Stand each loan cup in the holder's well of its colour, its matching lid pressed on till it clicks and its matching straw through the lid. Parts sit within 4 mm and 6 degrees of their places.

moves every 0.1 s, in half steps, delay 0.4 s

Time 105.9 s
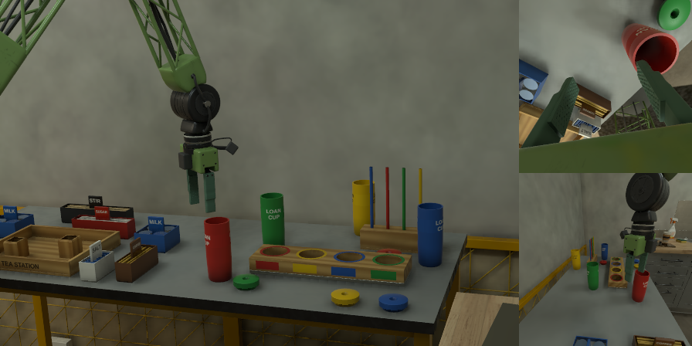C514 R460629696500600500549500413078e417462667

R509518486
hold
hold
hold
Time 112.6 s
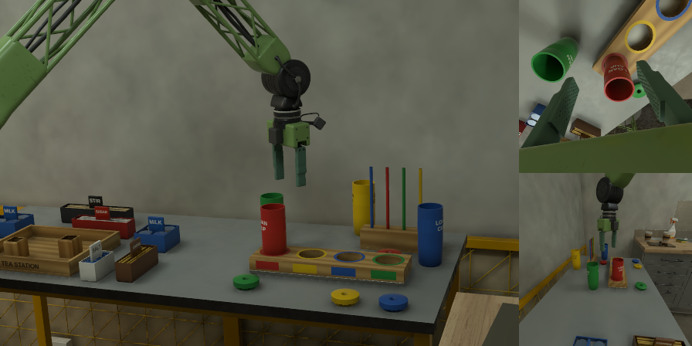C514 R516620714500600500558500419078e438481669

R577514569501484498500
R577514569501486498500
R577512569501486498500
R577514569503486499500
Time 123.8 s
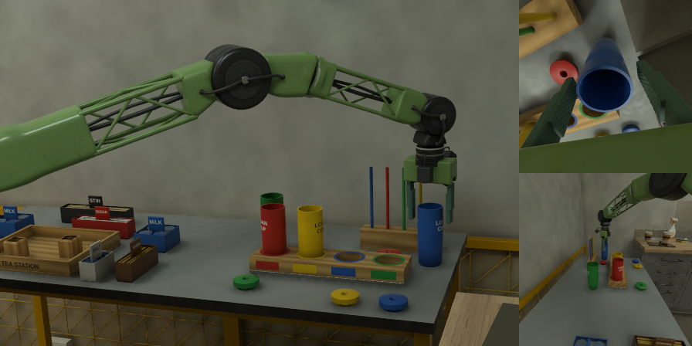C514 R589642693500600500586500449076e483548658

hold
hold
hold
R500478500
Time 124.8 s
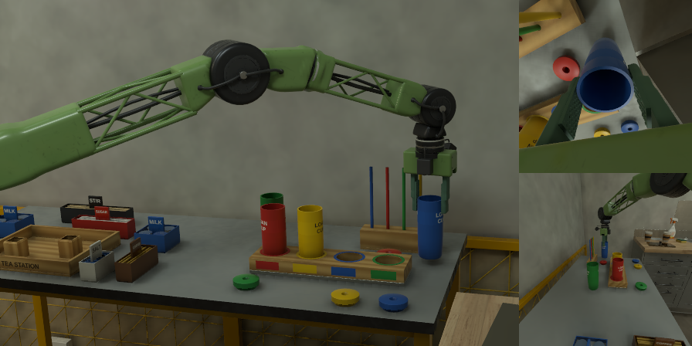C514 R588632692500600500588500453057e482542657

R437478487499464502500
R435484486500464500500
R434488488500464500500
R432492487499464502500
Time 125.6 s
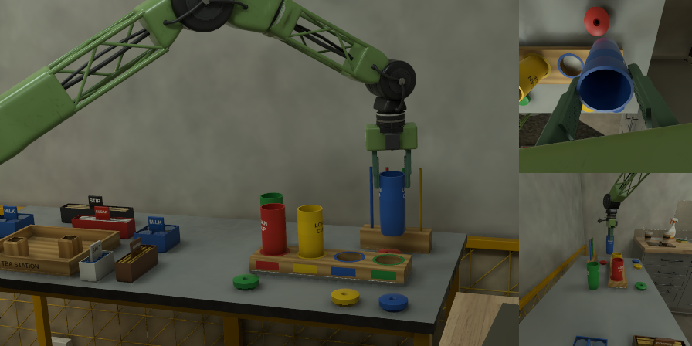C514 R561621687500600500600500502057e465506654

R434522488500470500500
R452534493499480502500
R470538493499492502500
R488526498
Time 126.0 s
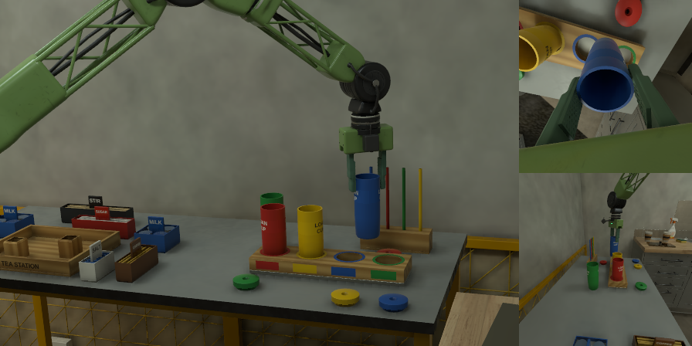C514 R549621684501600500597499525057e458494652

hold
R500498500
hold
hold
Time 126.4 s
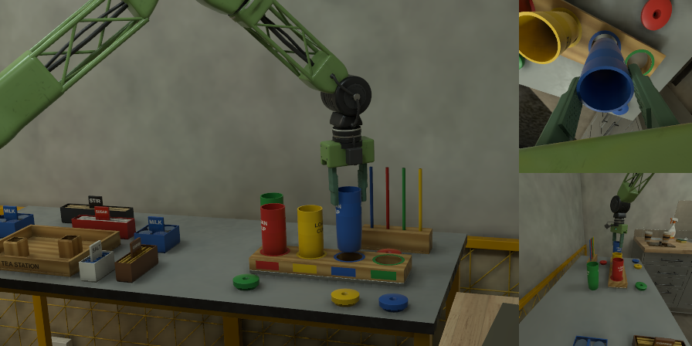C514 R541628683500600500594500533057e456493652

hold
R500508500
R500516500
R502524501
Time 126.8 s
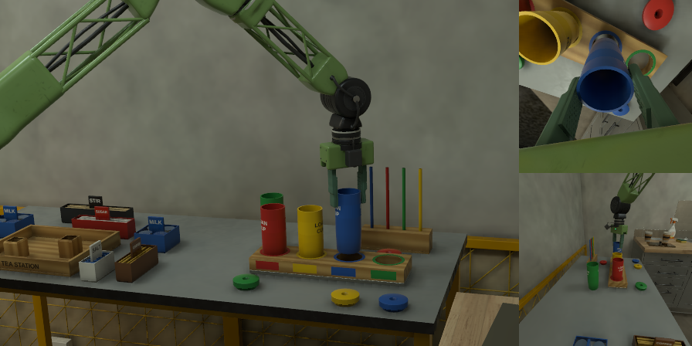C514 R541628683500600500594500533057e456493652

R500524500
R500528500
R500528500
R500526500
R500522500
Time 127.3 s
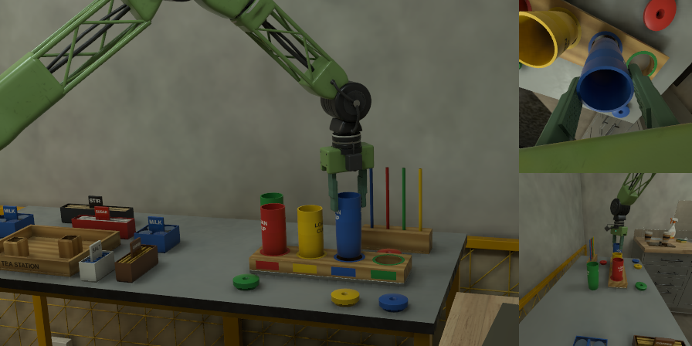C514 R542632683500600500594500533057e458495653

R500516500
R500510500
R500504500
hold
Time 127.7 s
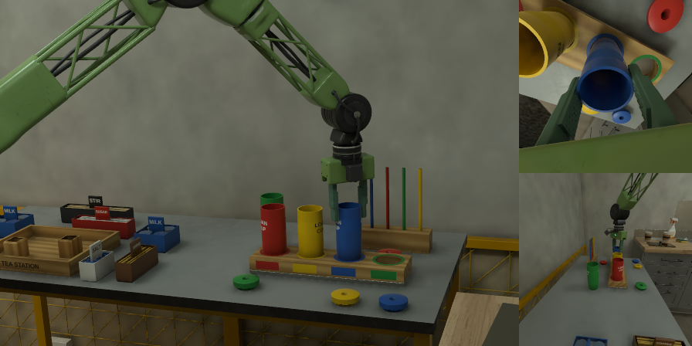C514 R541638683500600500594500533057e460498654

hold
R500500500
hold
hold
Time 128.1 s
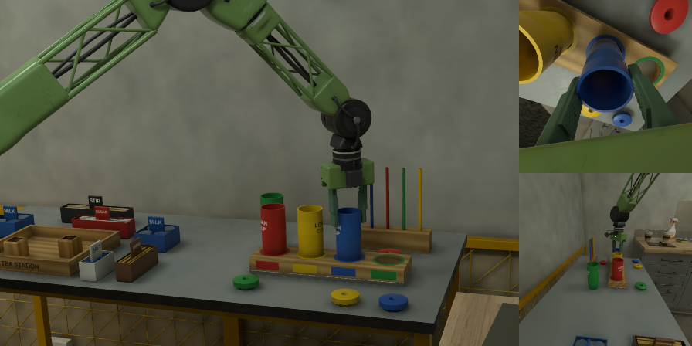C514 R541640683500600500594500533057e460499654

hold
R500500500500500500513
hold
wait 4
R500480500
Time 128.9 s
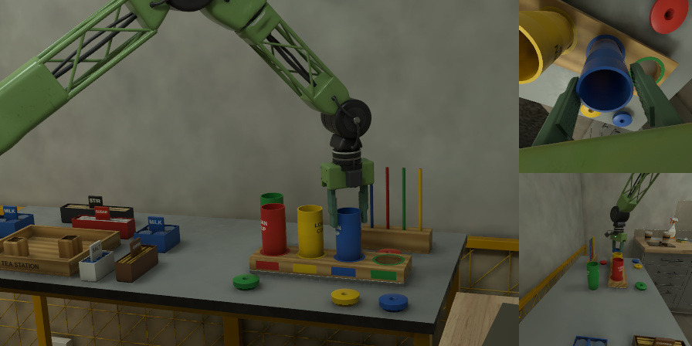C514 R541640683500600500594500533070e460499654

R502454501
R505426504
R512416509500500500508
R526432521500508500500
R543460529500518500500
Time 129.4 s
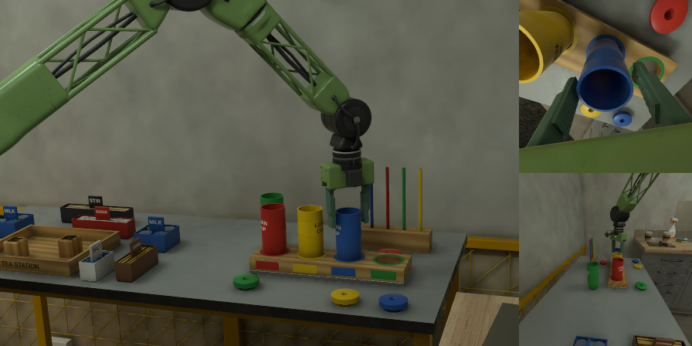C514 R542637683500600500594500533070e459496653

R546492532499528502500
R541502528500532500500
R537506527500536500500
R537514527500536500500
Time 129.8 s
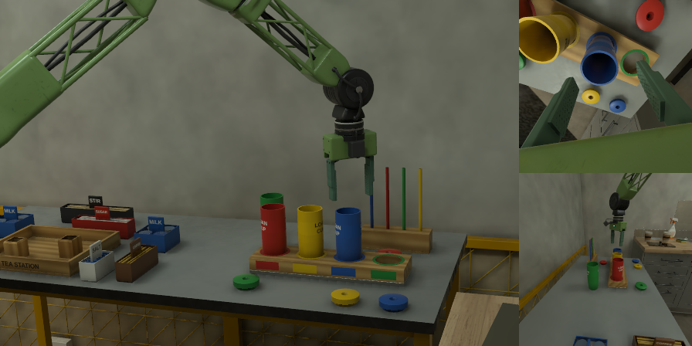C514 R547621687500600500596500527078e456493654

R536522524500536500500
R534528523501534498500
R536546524501526498500
R535568526500514500500
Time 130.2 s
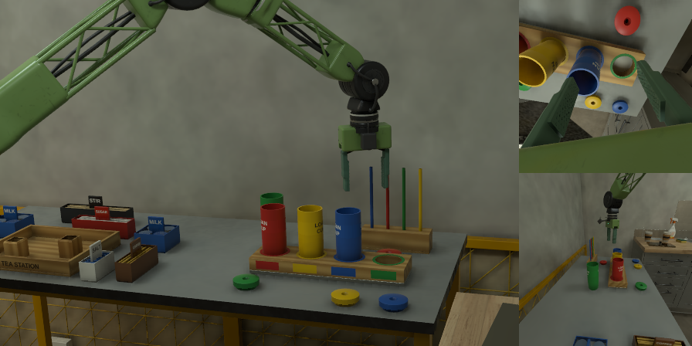C514 R554622692500600500600500505078e461502657

R530586522500506500500
R523596517
R517602511
R510600508
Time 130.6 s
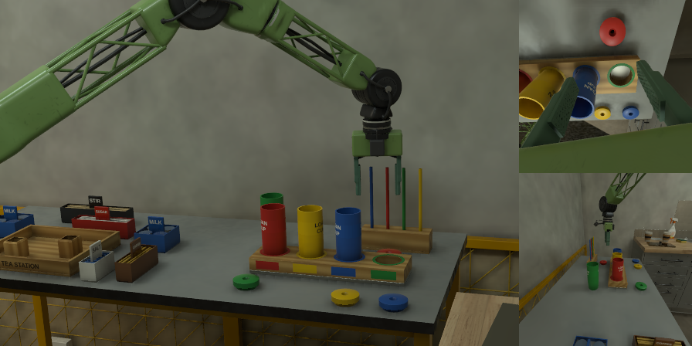C514 R562630697500600500599500483078e468514661

R503580503
R502554501
R500528500
R500510500
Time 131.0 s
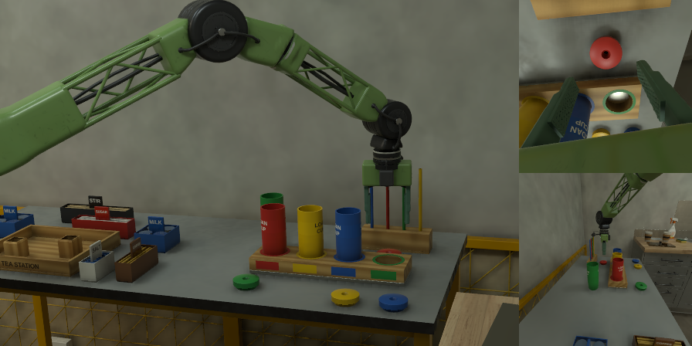C514 R567651701500600500598500482078e474530665

hold
hold
R500514500
R498526499
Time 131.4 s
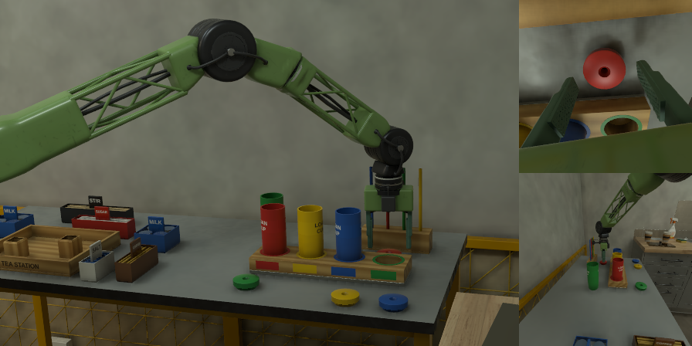C514 R567661701500600500598500482078e476535665

R498532499
R500524500
R500512500
hold
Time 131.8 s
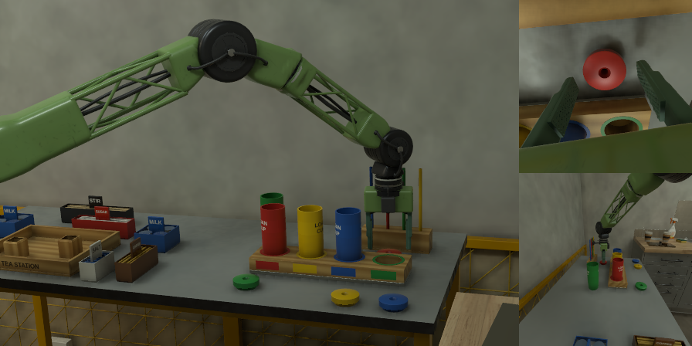C514 R567662701500600500598500482078e477537666

R500500500
R500500500500500500468
hold
R500500500
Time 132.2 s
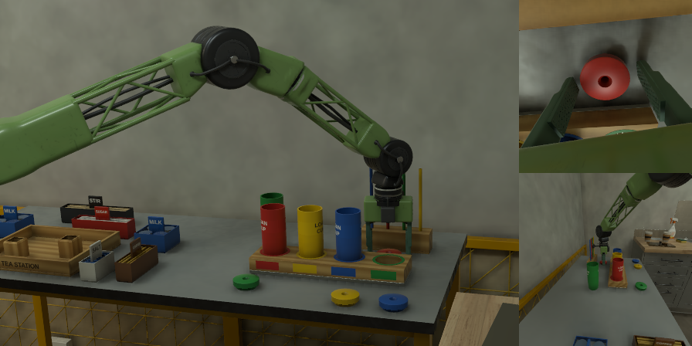C514 R567667701500600500598500482078e477539666

hold
hold
hold
hold
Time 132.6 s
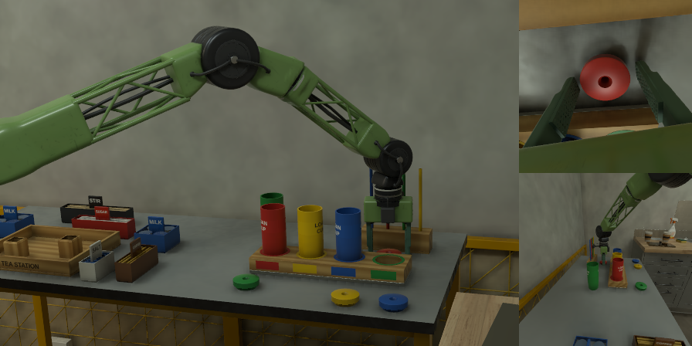C514 R567667701500600500598500482058e477539666

hold
R500478500
R500450500
R496418499
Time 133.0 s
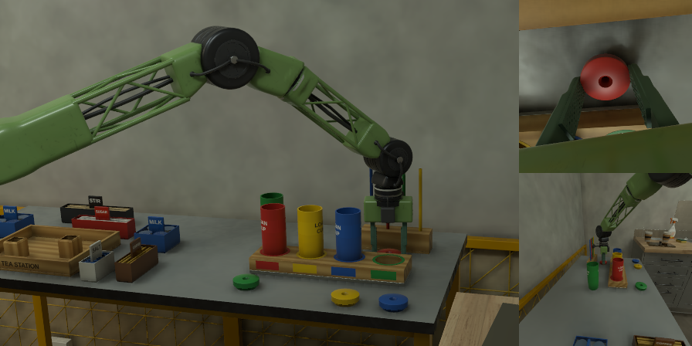C514 R567667701500600500598500482057e477539666

R492402499500502500500
R481394499500510500500
R470394500500522500500
R458404499499530502500
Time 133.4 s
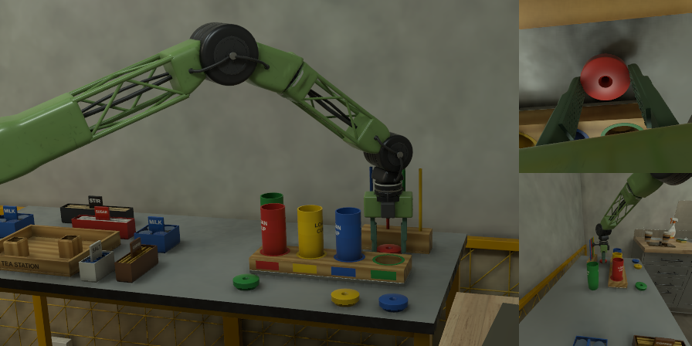C514 R567660701500600500598500482057e475532665

R446418497499536502500
R430436498500538500500
R418450497500538500500
R409468498499538502500
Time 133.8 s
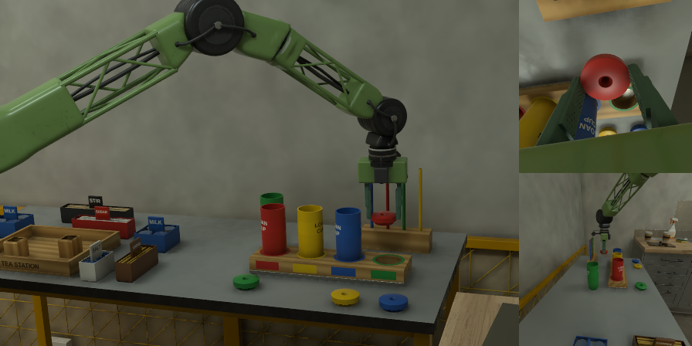C514 R560635701500600500595500468057e467515663

R405482497501538503500
R403490496501538503500
R401492495499538502500
R403496498499536502500
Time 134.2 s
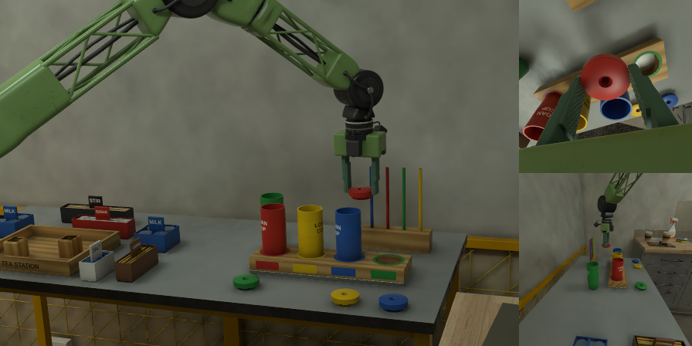C514 R546625700501600500584499446057e455496662

R400498499500536500500
R397502496500530500500
R399506496499520502500
R420514498
